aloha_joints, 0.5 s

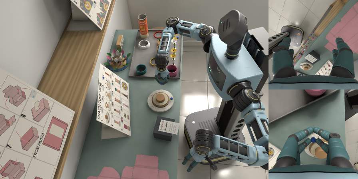R joints 66 61 -76 127 -104 91 105, 376 -201 83, 0 -1 -100, -76 65 -1, 0, tips 19 -6 130, 19 7 130, -19 14 131, -19 -14 132. L joints 116 88 -88 108 -80 116 39, 369 429 297, 0 0 -100, 96 28 0, 112, tips 19 66 131, 19 -66 131, -19 -66 131, -19 66 131. Torso joints 657. Base. Camera 579 726 1362, 0 -58 -81, -97 19 -14
[2.019, 1.530, -1.542, 1.890, -1.394, 2.017, 0.680, 1.00, 0.019, 0.066, 0.131, 0.019, -0.066, 0.131, -0.019, -0.066, 0.131, -0.019, 0.066, 0.131, 1.144, 1.063, -1.327, 2.212, -1.821, 1.590, 1.832, 0.00, 0.019, -0.006, 0.130, 0.019, 0.007, 0.130, -0.019, 0.014, 0.131, -0.019, -0.014, 0.132, 0.657, 0.000, 0.000, 0.000]

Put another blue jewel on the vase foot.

[2.019, 1.531, -1.542, 1.890, -1.393, 2.016, 0.679, 1.00, 0.019, 0.066, 0.131, 0.019, -0.066, 0.131, -0.019, -0.066, 0.131, -0.019, 0.066, 0.131, 1.119, 0.960, -1.371, 2.173, -1.891, 1.568, 1.748, 0.00, 0.019, -0.004, 0.130, 0.019, 0.004, 0.130, -0.019, 0.008, 0.129, -0.019, -0.007, 0.129, 0.657, 0.000, 0.000, 0.000]
